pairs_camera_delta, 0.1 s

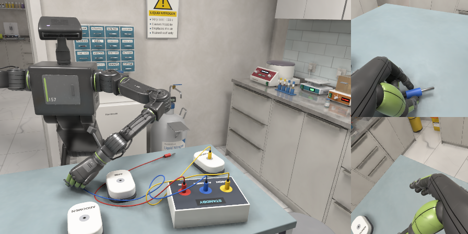R -654 -87 869, 71 69 -14, -63 53 -57, 96, tips 15 -12 123, 21 106 124, 4 106 125, -13 107 122, -28 104 102. L -384 244 998, -55 65 53, 47 -29 84, 5, tips 15 -33 123, 16 -61 124, 7 -45 64, -10 -42 57, -22 -42 51. Base. Camera 608, 3 -94 -35

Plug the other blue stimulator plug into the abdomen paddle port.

R: position x=+0 y=+0 z=+0 rotation rx=+0.0 ry=+0.0 rz=+0.0 | L: position x=+3 y=-21 z=-11 rotation rx=-3.3 ry=+1.7 rz=-0.7 grip=-4 thumb thumb_x=+1 thumb_y=-3 thumb_z=+0 index index_x=+0 index_y=+3 index_z=-1 middle middle_x=+0 middle_y=+0 middle_z=+1 ring ring_x=+0 ring_y=+0 ring_z=+0 little little_x=+0 little_y=+0 little_z=+1 | base forward=+0 left=+0 turn_left=+0.0
